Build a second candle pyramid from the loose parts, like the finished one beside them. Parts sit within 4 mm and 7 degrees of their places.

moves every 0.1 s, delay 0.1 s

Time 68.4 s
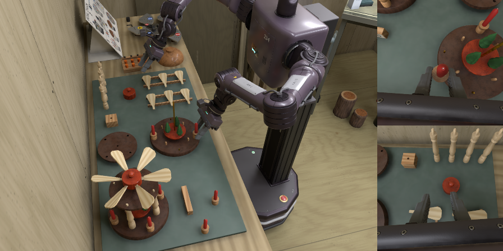C546 R450733561443579477464500593036e519669645 L511752477447582480465501594026e573668424

L486500554500503500500e453476554
L485500554500503500500e461484555
L484501553501503500500e469488554
L480505550501504500500e476493551
L476510544500504500500e481504542
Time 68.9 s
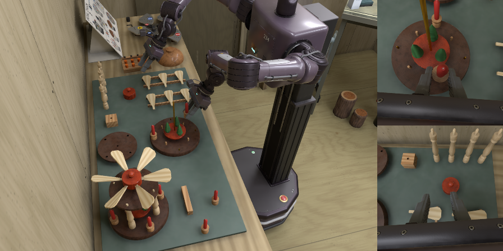C546 R450733561443579477464501593036e519669645 L501752507446583483470501595026e548657454

L471517528500504500500e486520524
L468523512501503501500e491525509
L473522499501503501500
L481516494
L491508495
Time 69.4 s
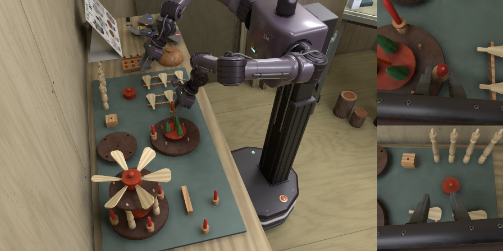C546 R450733561443579477464500593036e519669645 L485763517445583486476501597026e541664467

hold
hold
hold
hold
hold
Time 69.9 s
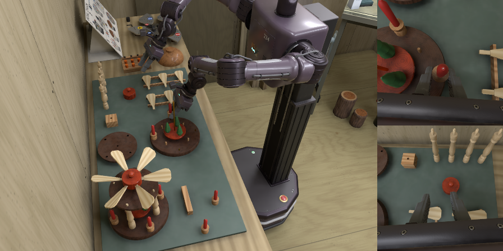C546 R450733561443579477464501593036e519669645 L484764516445582486476500597026e541666466

L501500498
L502500498
L502499498
hold
hold
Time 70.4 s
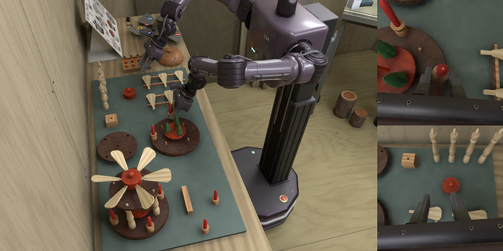C546 R450733561443579477464500593036e519669645 L484764516445582486476500597026e541666466

hold
L501504499
L501509499
L501511499
L502509500
L502505500
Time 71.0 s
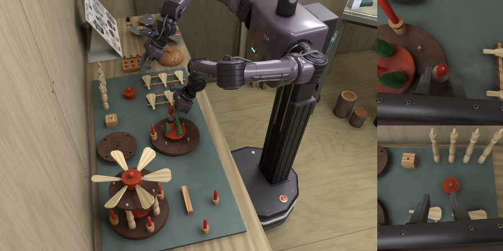C546 R450733561443579477464500593036e519669645 L483768515445582486476500597026e541668466

hold
L501500499
hold
L501500499500500500511
hold
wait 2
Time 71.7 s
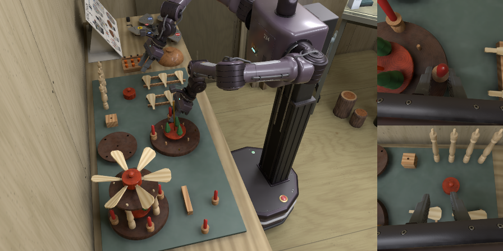C546 R450733561443579477464500593036e519669645 L484769515445582486476500597026e541668466

hold
hold
hold
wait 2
L510493502
L519486504500501500507
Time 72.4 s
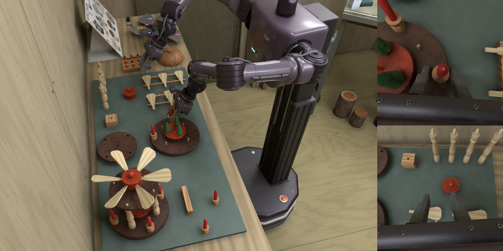C546 R450733561443579477464500593036e519669645 L484769515445582486476500597037e541669466

L521476505
L518467503500502500500
L512457499500505500500
L507452491500506500500e516469479
L509461475500507500500e525473463
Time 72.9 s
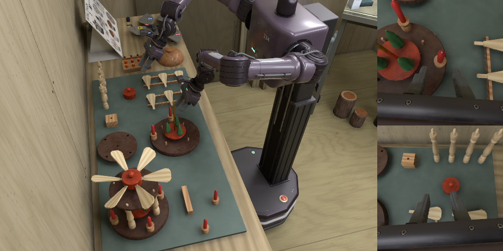C546 R450733561443579477464501593036e519669645 L492754517444582488480500598044e544660462

L514476460500508500500e533483450
L518489451500508500500e540494444
L519497448500507500500e545501446
L519503448500506500500e550507449
L519505450501506500500e556510454
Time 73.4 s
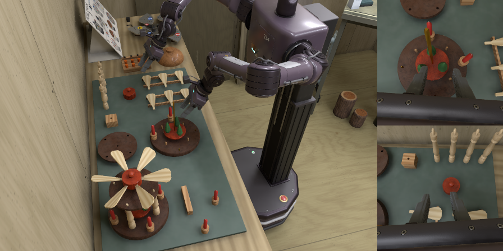C546 R450733560443579477463500593036e519669645 L499743496443582496494501600044e563652437

L519506450500506500500
L519505450500506500500
L518505449500506500500e567531471
L519506448500507500500e569536479
L519507447500506500500e565532489
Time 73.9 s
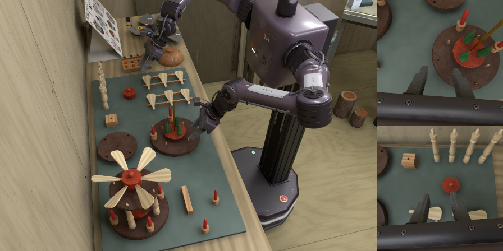C546 R450733561443579477464501593036e519669645 L509745469443582504506500600044e598662415

L519506448500506500500
L519506449499506500500
L518505449499506500500
L518505449500506500500
L518505450500506500500
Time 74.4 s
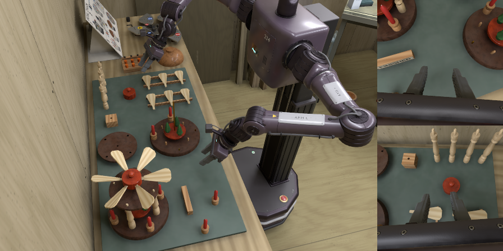C546 R451733561443579477464500593036e519669645 L519749440444582510517500598044e629675414

L518505453500506500500
L517505456500506500500
L513504465499504500500
L509502475499503500500
L505501488
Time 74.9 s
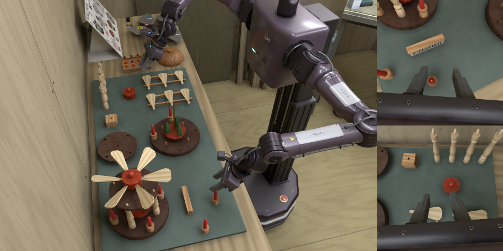C546 R451733560443579477464500593036e519669645 L528752415445582516528500596044e638679417

hold
hold
hold
hold
hold
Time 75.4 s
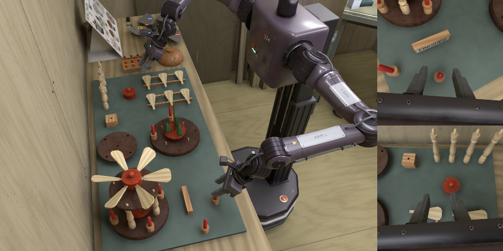C546 R451733560443579477464500593036e519669645 L529753412445582517529500596044e639679417

hold
L500498503
hold
hold
hold
L501509500
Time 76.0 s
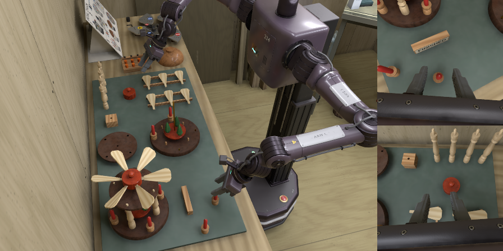C546 R451733560443579477464500593036e519669645 L528752413445582517529500596044e639679417

L501518500
L501526501500499501500
L501529501
L502530501
L501528501
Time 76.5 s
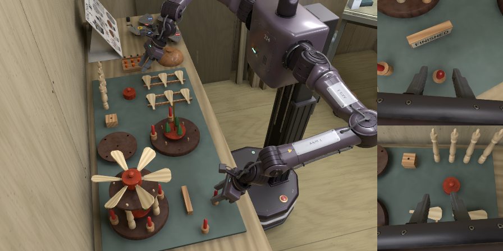C546 R451733560443579477464500593036e519669645 L528765413445582516528500596044e636678416

L501524501
L501516501
L501508500
hold
hold
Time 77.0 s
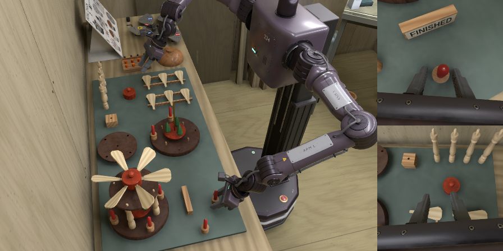C546 R451733560443579477464500593036e519669645 L528774412445582516528500596044e631678415

L501498501500500500460
L501499501500500500460
L501499501500500500460
hold
L501499501500500500470
hold
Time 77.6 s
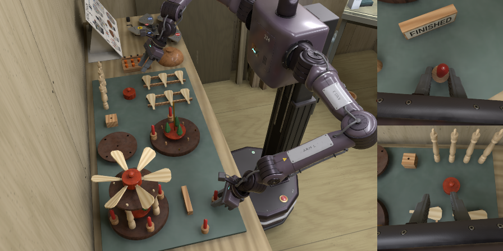C546 R451733560443579477464500593036e519669645 L529774413445582517528500596026e631678415

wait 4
L499488503
L496479508500502500500
L489478522500504500500
L481481535500506500500
L477482542499507500500
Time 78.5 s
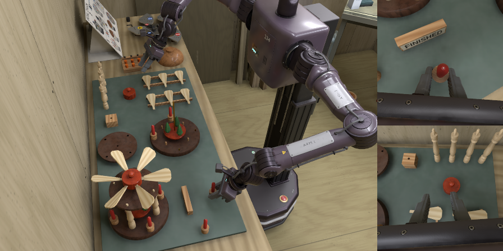C546 R451732560443579477464500593036e519669645 L525767419445582519532500595026e632678415

L476482544500508500500
L476483544500508500500
L476483544500508500500
L476485545500508500500
L476489544500508500500
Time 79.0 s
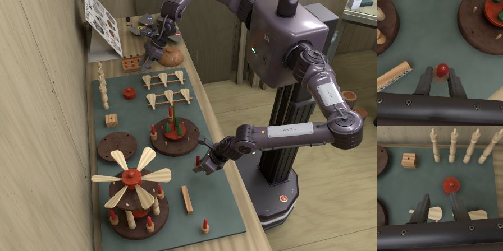C546 R450733560443579477464500593036e519669645 L511758442449582526546500589026e619676413

L475495545500509501500
L476501544501509501500e457495504
L479510540501508500500
L482517534500507500500
L487518526500505501500
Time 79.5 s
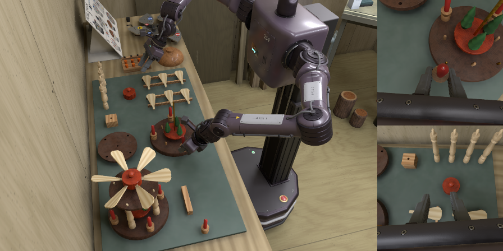C546 R450733561443579477464500593036e519669645 L498759466454582535559500580026e597674414

L491513518500503501500
L496507509
L500501502
L502499500
hold
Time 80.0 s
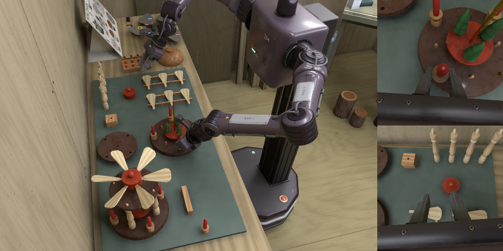C546 R450733561443579477464500593036e519669645 L494765472455581536563500578026e588676416

hold
hold
L501499499
hold
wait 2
L502505499500501500500
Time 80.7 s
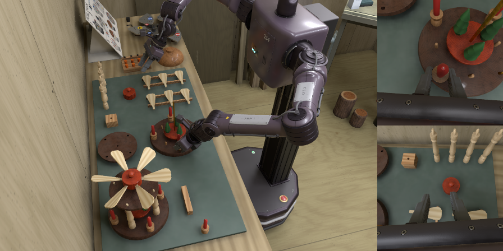C546 R450733561443579477464500593036e519669645 L494764472455581536562500578026e588676416

L502510499
L501510500
L501508499499500500500
L501505500
hold
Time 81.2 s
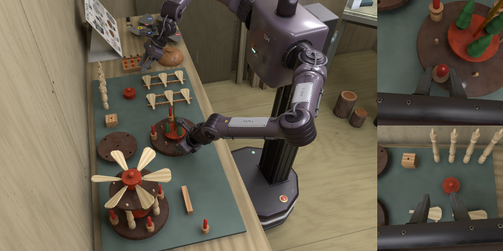C546 R450733561443579477464500593036e519669645 L494769472455582536563500577026e587678417

hold
hold
L502500500500500500511
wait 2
L501500500
hold
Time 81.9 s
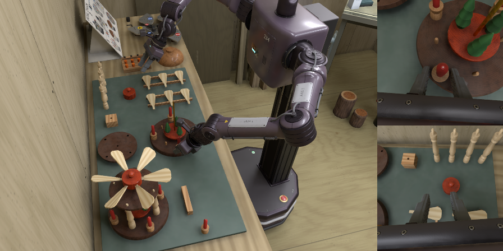C546 R450733561443579477464500593036e519669645 L495769472455582536563500577037e587678417

hold
L508493495
L515487487500499500507
L518485479500496500500
L517486474500492500500
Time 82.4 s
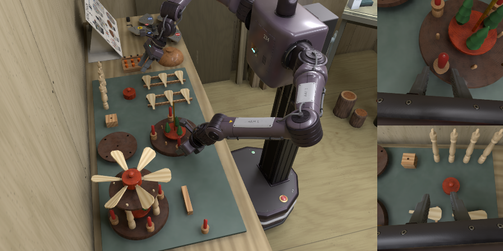C546 R450733561443579477464500593036e519669645 L498766468455582535562500578037e591677415

L513489469500487500500
L508492466500483500500
L506494465500481500500
L506494466500481500500
L507493465500481500500
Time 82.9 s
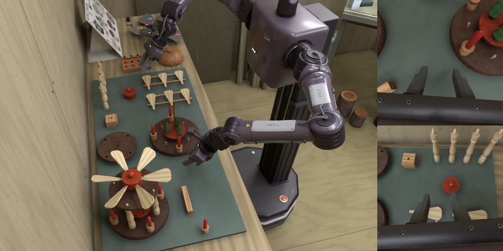C546 R450733561443579477464500593036e519669645 L504761450446582521537500593044e606676412

L507493465500481500500e513497500
L507493465500481500500
L507493465500481500500
L508494466500481500500
L508493466500481500500
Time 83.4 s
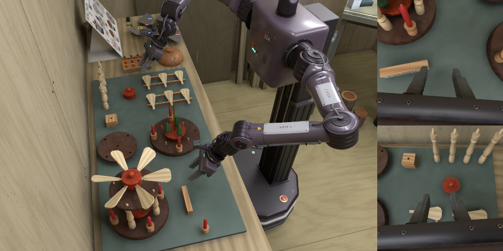C546 R451733561443579477464500593036e519669645 L507758431442582501502500600044e616676412

L508493465500481500500
L508493465499481500500
L509494465499481500500
L508494466500481500500
L508495466500481500500
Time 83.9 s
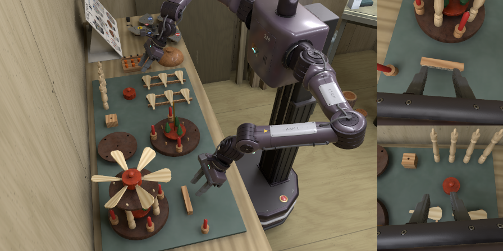C546 R451733560443579477464500593036e519669645 L511754411446582481466500594044e621676413

L509495466500481499500
L509495466500481500500
L509496466499482500500
L510498467499482500500e489495499
L509498470500483500500
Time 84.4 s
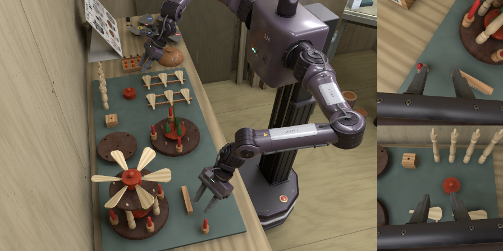C546 R451733560443579477464500593036e519669645 L516753392456582463436500577044e620676413

L507498476500487500500
L506499484500491500500
L503499492499495500500
hold
L501499501
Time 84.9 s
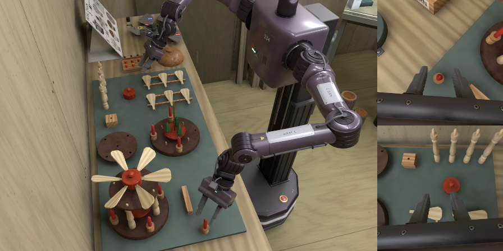C546 R451733560443579477464500593036e519669645 L518752382463582456423500563044e617674412

L501499501500500500500
L501501501
L502508502
L502517502
L501524502
L501529502
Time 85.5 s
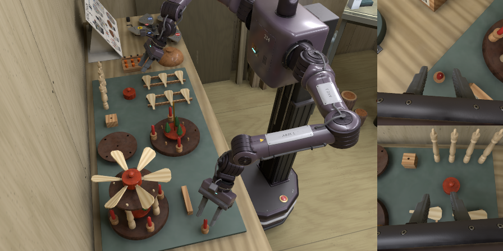C546 R451733560443579477464500593036e519669645 L519756383464582456423500563044e616675412

L502530501
L501528501500500500500
L501522501
L501516501
L501508501
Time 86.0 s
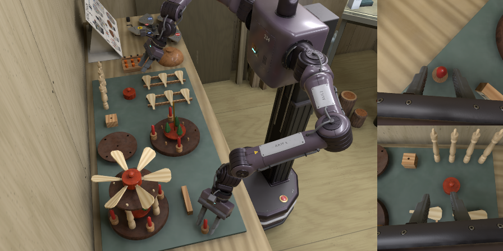C546 R450733560443579477464500593036e519669645 L519772383464582456422500563044e612678412

hold
hold
L501499501500500500460
L501499501500500500460
L501499501500500500460
hold
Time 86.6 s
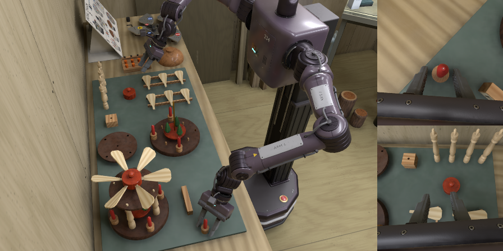C546 R451733560443579477464500593036e519669645 L519774383464582456423500563044e611679412

L501499500500500500460
hold
hold
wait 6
L501499502
hold
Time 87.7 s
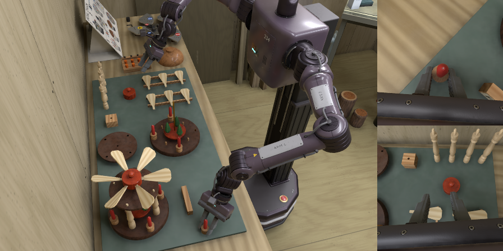C546 R451733560443579477464500593036e519669645 L519774383464582456423500563026e611679412

hold
hold
L500489504
L500480510500501500500
L499480526500505500500
L498486541500508500500
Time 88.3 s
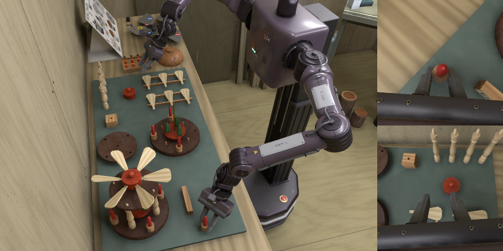C546 R450733560443579477464500593036e519669645 L519770385464582456423500564026e612678412

L497490549500509500500e498496499
L496490552500509500500e494496499
L496490552500510500500e492496500
L498491552500510500500
L498490552500510500500
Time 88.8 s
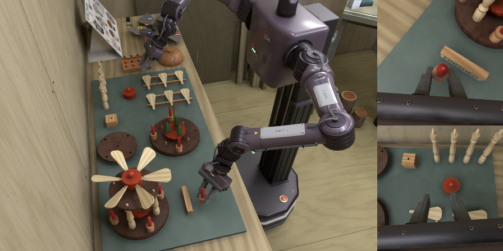C546 R450733561443579477464500593036e519669645 L517764410457582463435500576026e613676412

L498490552500510500500
L497490552500510500500
L497490552500510500500
L497491552500509499500e468496504
Re498499498 L497490552500509500500e464493507
